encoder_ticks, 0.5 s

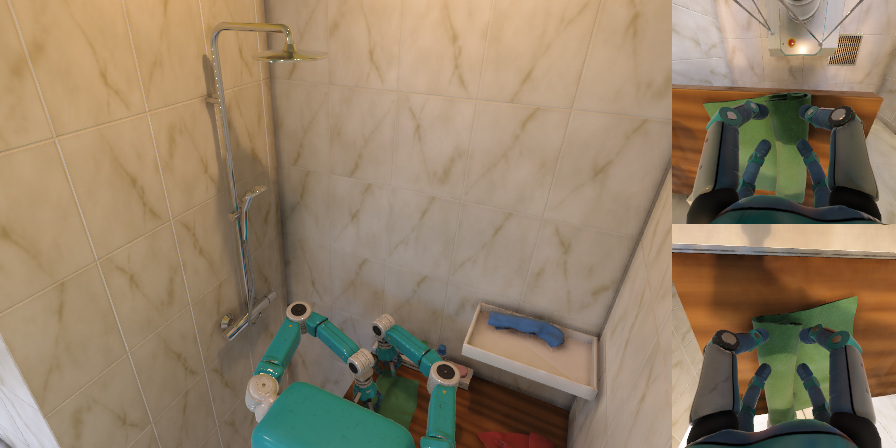R joints 97 13 -69 64 -93 101 24, 494 14 63, 1 -15 -99, -71 -70 10, 48, tips 0 -31 123, 31 0 123, 0 31 123, -31 0 123. L joints 99 35 -75 124 -86 76 -116, 298 11 62, 0 -16 -99, -70 70 -12, 48, tips 0 31 123, 31 0 123, 0 -31 123, -31 0 123. Torso joints 330. Base. Camera -615 -357 1357, 77 42 -49, 47 -88 0
3157,2200,1258,2776,984,3200,2324,48,0,-31,123,31,0,123,0,31,123,-31,0,123,3170,2449,1196,3462,1070,2913,728,48,0,31,123,31,0,123,0,-31,123,-31,0,123,330,0,0,2048

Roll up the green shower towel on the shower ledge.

3151,2175,1249,2749,976,3186,2320,49,0,-31,123,31,0,123,0,31,123,-31,0,123,3152,2459,1181,3477,1046,2905,728,49,0,30,123,31,0,123,0,-30,123,-31,0,123,330,0,0,2048
